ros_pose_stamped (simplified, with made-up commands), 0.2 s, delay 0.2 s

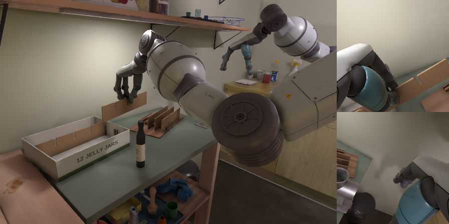R 698 -59 273, 0 0 -100, 100 0 0, 119, tips 21 -14 152, 30 130 154, 6 130 155. L 876 415 158, 7 2 -100, -94 -32 -8, 0, tips 22 -48 153, 29 -67 154, 6 -67 154. Base. Camera 159 853 408, 69 -64 -34, -66 -75 5
right_pose: {position: {x: 0.6976, y: -0.0593, z: 0.2728}, orientation: {x: -0.707, y: -0.707, z: -0.001, w: 0.001}}
right_gripper: {position: 0.1190}
right_thumb: {thumb_x: 0.0213, thumb_y: -0.0135, thumb_z: 0.1519}
right_index: {index_x: 0.0300, index_y: 0.1296, index_z: 0.1536}
right_middle: {middle_x: 0.0057, middle_y: 0.1302, middle_z: 0.1545}
left_pose: {position: {x: 0.8762, y: 0.4147, z: 0.1579}, orientation: {x: -0.812, y: 0.582, z: -0.024, w: 0.030}}
left_gripper: {position: 0.0000}
left_thumb: {thumb_x: 0.0216, thumb_y: -0.0484, thumb_z: 0.1525}
left_index: {index_x: 0.0293, index_y: -0.0667, index_z: 0.1543}
left_middle: {middle_x: 0.0059, middle_y: -0.0673, middle_z: 0.1541}
base: {forward: 0.0000, left: 0.0000, turn_left: 0.000}

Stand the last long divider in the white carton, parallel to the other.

right_pose: {position: {x: 0.6976, y: -0.0593, z: 0.2726}, orientation: {x: -0.707, y: -0.707, z: 0.000, w: 0.000}}
left_pose: {position: {x: 0.8449, y: 0.5183, z: 0.1589}, orientation: {x: -0.796, y: 0.604, z: -0.025, w: 0.031}}
left_thumb: {thumb_x: 0.0226, thumb_y: -0.0574, thumb_z: 0.1495}
left_index: {index_x: 0.0291, index_y: -0.0604, index_z: 0.1521}
left_middle: {middle_x: 0.0061, middle_y: -0.0643, middle_z: 0.1529}
base: {forward: 0.0002, left: 0.0002, turn_left: 0.000}
